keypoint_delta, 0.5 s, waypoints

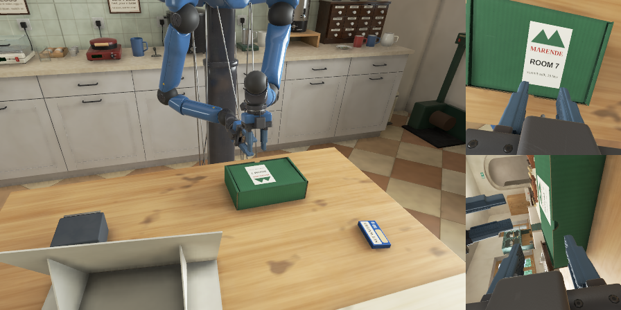R 80 579 1008, 45 15 -88, -13 99 10, 57. L 92 522 907, 5 98 -20, -96 0 -26, 40. Base. Camera 683, 1 52 85, 100 -2 0

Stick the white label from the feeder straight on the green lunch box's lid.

R424496500468470478414533482 L500480491462492469539497490 B500500500
